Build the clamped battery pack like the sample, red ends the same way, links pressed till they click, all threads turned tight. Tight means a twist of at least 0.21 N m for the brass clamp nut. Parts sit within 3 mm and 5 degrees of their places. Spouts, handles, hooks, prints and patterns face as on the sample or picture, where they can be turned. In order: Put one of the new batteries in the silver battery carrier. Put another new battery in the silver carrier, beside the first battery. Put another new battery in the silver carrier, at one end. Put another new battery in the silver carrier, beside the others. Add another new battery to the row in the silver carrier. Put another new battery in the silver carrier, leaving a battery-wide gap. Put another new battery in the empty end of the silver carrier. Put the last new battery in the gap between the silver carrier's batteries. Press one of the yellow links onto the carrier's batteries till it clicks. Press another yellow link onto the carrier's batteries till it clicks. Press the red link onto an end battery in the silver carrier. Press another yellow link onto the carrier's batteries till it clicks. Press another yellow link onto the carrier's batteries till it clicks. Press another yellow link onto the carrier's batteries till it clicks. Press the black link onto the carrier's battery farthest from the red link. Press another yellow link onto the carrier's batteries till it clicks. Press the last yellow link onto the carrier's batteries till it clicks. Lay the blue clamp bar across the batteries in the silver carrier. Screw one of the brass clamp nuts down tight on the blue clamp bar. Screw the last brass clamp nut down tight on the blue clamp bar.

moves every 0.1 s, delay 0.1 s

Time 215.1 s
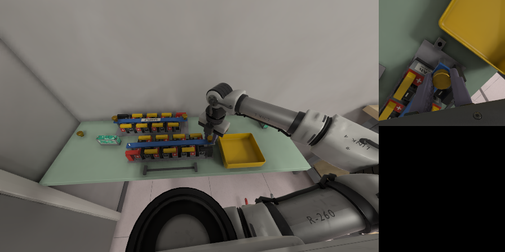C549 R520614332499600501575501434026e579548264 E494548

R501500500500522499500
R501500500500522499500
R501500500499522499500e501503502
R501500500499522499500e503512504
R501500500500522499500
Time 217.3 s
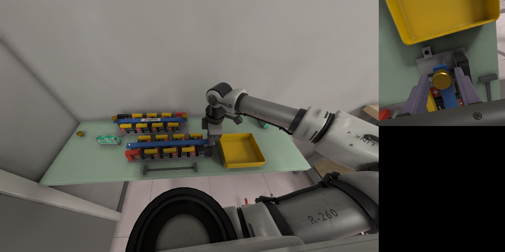C549 R520613332500600500502500400040e577544263 E494548

R493489501500494500500e502510507
R484494502500486500500e501516517
R476498503500478500500e499515524
R470500504500472500500
R467500504500468500500
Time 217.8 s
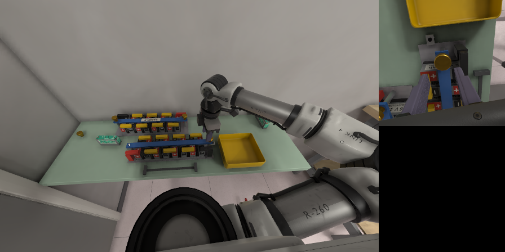C549 R514608333500600500522501402040e578549269 E494548

R466500504501467500500
R465500504501467501500
R465500504501468501500
R465500505501468501500
R466500504501467500500
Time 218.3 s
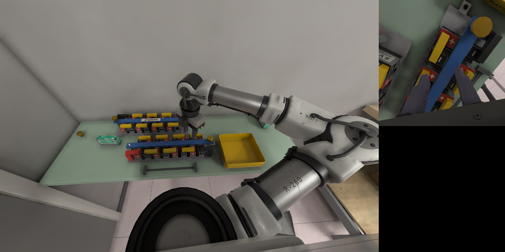C549 R495608335499600501573501432040e572552286 E494548

R466500504501467500508
R466500504501468500500e480509532
R466501504500468500500
R465501504500467501500
R465500504501467501500
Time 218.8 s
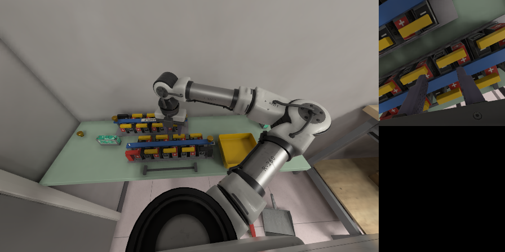C549 R477608338499600502599502487048e561556304 E494548

R466500504502468500500
R466500504502468500500
R465500504501468500500
R466500504501467500500
R466501504501467500500
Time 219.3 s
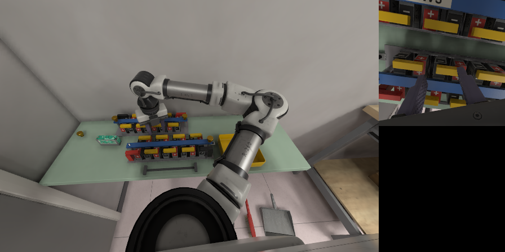C549 R458608340497600503589501546048e547558318 E494548

R466501504501468500500
R465500504502468500500
R465500504502467500500
R466500504502467500500e468508515
R466500504502467500500
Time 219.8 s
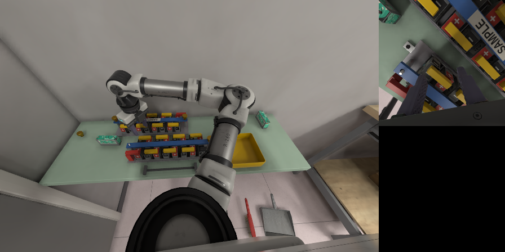C549 R439608342497600503546499589048e530560328 E494548

R466500504502468499500
R465500504502468499500
R465500504501467499500
R466501505501467500500
R466501504502467500500
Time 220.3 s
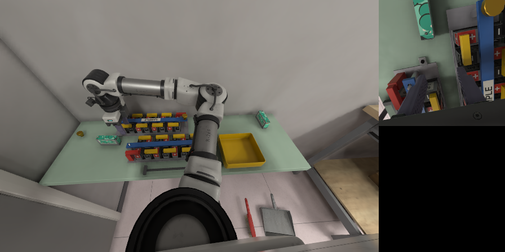C549 R421608345496600504487496599048e512562335 E494548

R466500504502467499500
R466500504502468499500
R466500504502468499500
R465501504502467499500
R465500504502467499500
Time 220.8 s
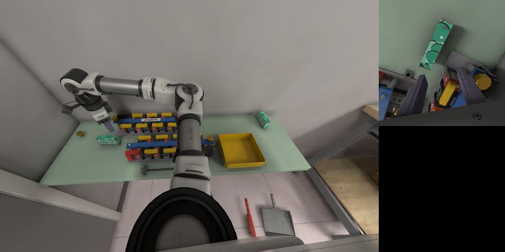C549 R402608347495600505433493574048e494563337 E494548

R466500504502467500500
R466501504503467500500
R466502504503467499500
R465502504502467498500
R465502504502468499500
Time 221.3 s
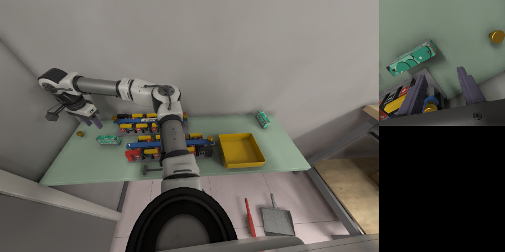C549 R384608349494600506402493521048e476564335 E494548

R466504504503468499500
R466506504503467499500
R466507504503467499500
R467510504503468498500
R468513504503469498500
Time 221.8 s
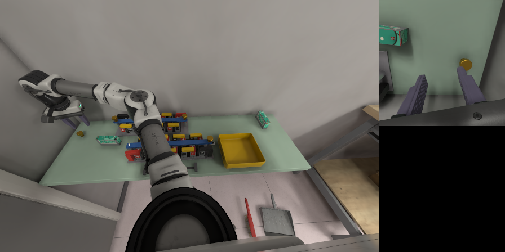C549 R365611352493600506408496461048e456565329 E494548

R473517503502474499500
R479520502502480499500
R488519502501488500500
R495514501501495500500
R499507501
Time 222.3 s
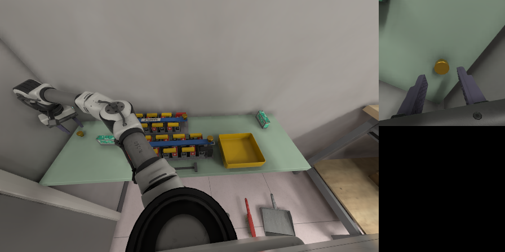C549 R352620353493600507432500427048e442569321 E494548

R499503500500499500500
hold
hold
hold
R501508499
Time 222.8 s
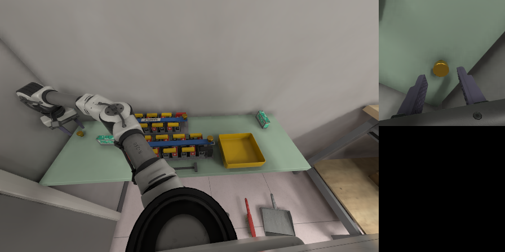C549 R352622354493599507433500426048e441570320 E494548

R501516499
R501519500
R500515501
R500509500
hold
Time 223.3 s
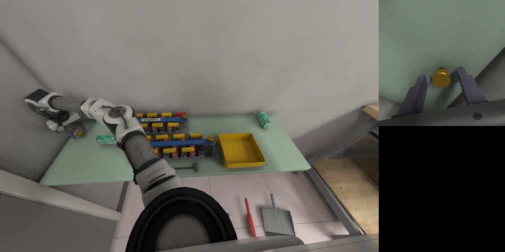C549 R352629353493599507433500426048e442574321 E494548

hold
R500499500500500501460
R500499500500500501460
R500500500500500500460
R500500500500500500462
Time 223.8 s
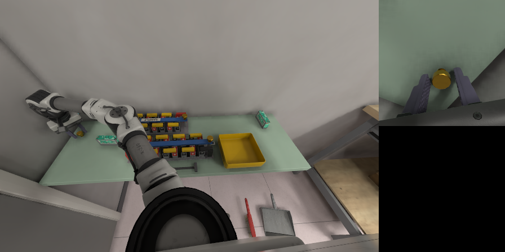C549 R352629353492599507433500426031e443574322 E494548

hold
hold
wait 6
R500492500
R502482499
R510469497500499500500
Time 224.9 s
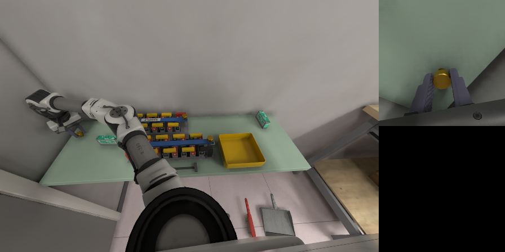C549 R352628353492599507433500426026e443573322 E494548

R521462494500497500500
R536465489500494500500e541487523
R549473485499492499500e554491525
R556483483499491499500
R559490481499490499500
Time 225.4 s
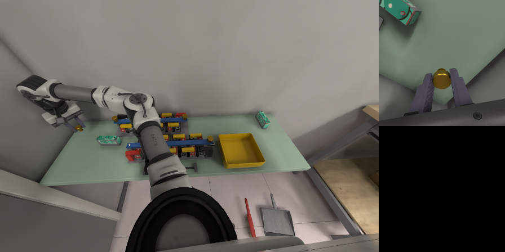C549 R367612349491599507439500421026e460566330 E494548

R560494480498490500500
R560497481498490500500
R560499481499490499500
R560500480499490499500
R559500480499490500500
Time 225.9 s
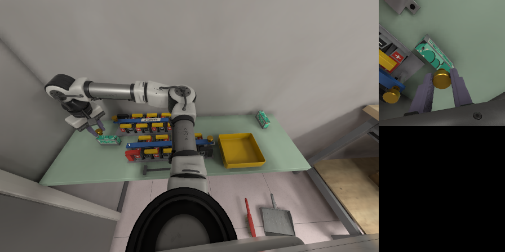C549 R398609338490599506454501411026e493565337 E494548

R557500482499490500500e556511494
R550500484499491499500
R540500487499493499500
R526502491499496500500
R515504495499498500500
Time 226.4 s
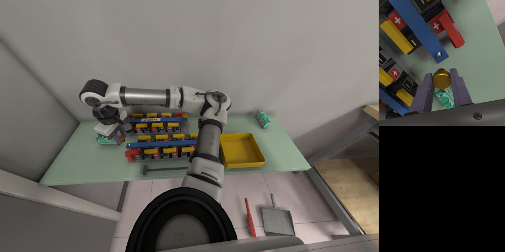C549 R426609329490599504470501405026e520569334 E494548

R506503498
hold
hold
R500500500
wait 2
R500503500
R500507499
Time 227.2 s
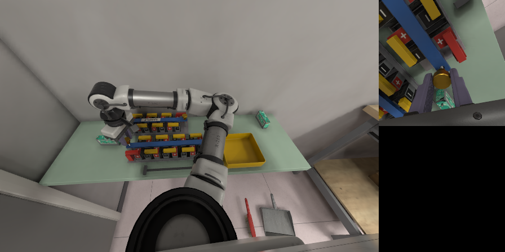C549 R430610328490599503471500404026e524570332 E494548

R500509499
R500508500
R500505500
hold
hold
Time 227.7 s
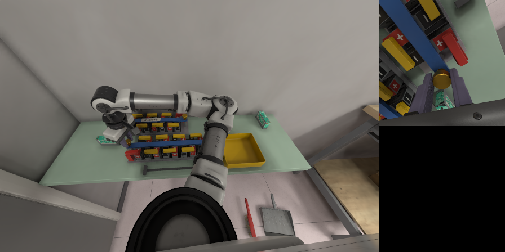C549 R430613328490599503471500404026e524572332 E494548

R500502500500508500500
R500502500500518500500
R500502500501533500500
R500502500501547499500
R500502500500554499500
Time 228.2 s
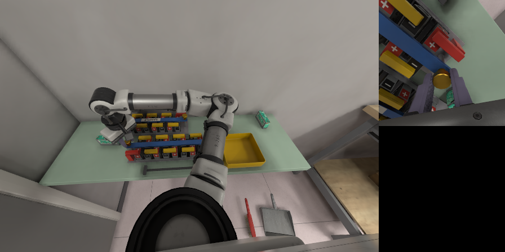C549 R430613328491599507440500420026e524570332 E494548

R500502500500556500500
R500502500501556500500
R500502500501557500500e488490502
R500502500500557500500
R500502500500557499500
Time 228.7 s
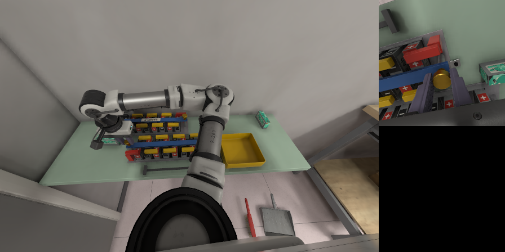C549 R430613328501599511401500510026e519562333 E494548

R500502500500557499500
R500502500500557500500
R500502501501556500500
R500502501501556499500
R500502501501557499500
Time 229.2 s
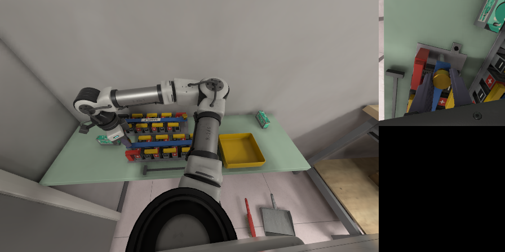C549 R430613328509599504458500591026e514557333 E494548

R500502501501557500500
R500502501501557500500
R501502501501557500500
R501502501501557500500
R501502501501557499500
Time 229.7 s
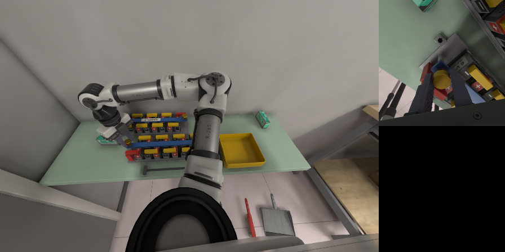C549 R430613328508599494557501582026e514552332 E494548

R501502501501557499500
R501502501501557499500
R501502501501557499500e512501497
R501502501501557499500e513505498
R501502501500557499500e512503497
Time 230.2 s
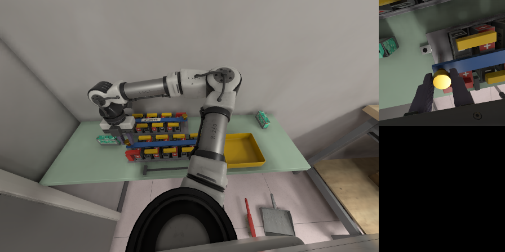C549 R429613328498599489600501492026e519547329 E494548

R501502501500556499500e511499496
R502502501500551499500
R502502501500544499500
R502502501500533499500e502487494
R502502501500521499500
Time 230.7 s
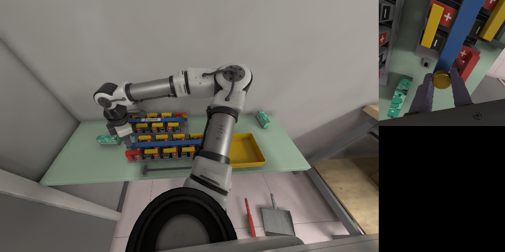C549 R429613328490599494556501417026e524544326 E494548

R502502501500510499500
hold
hold
R502502501500501499510
hold
hold
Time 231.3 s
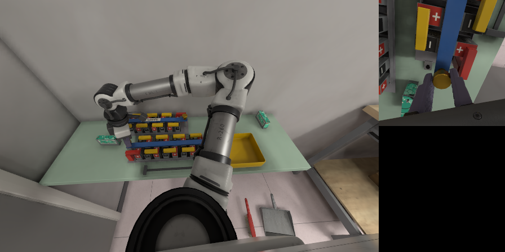C549 R429613328489599495544501410026e525542325 E494548

hold
R500500500500498499500
R500499500501491500500
R500500500502482500500
R500500500503467501500
